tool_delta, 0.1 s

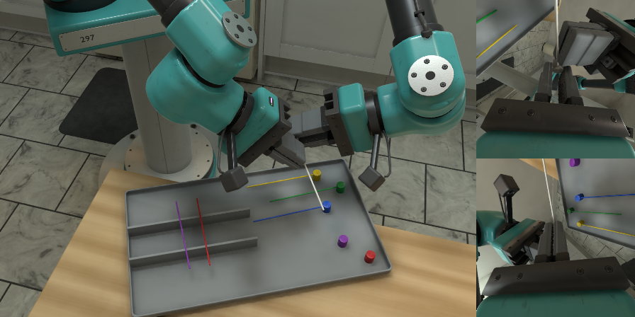R 82 528 458, 78 62 -9, -63 78 -8, 1. L 94 531 504, -92 39 7, -39 -92 0, 13. Camera 659, 0 76 65, 100 0 0

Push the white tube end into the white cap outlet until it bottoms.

R501500500500500500513 L500500500500500500487
